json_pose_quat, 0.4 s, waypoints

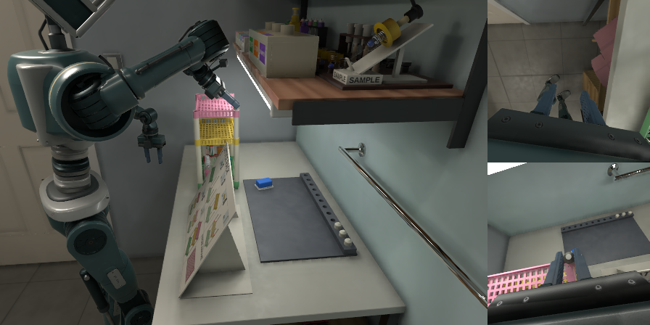R 548 -68 365, 63 -37 -68, -50 -86 0, 20. L 331 270 62, 0 0 -100, 70 -71 0, 46. Base. Camera -88 -990 670, 53 73 -44, 81 -59 0
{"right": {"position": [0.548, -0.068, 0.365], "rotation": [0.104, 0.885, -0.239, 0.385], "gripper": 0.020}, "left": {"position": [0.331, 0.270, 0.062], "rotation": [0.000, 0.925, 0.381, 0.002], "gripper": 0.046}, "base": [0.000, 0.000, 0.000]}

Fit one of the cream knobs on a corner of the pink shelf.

{"right": {"position": [0.548, -0.068, 0.349], "rotation": [0.105, 0.887, -0.239, 0.380], "gripper": 0.000}, "left": {"rotation": [0.000, 0.925, 0.381, 0.001]}}
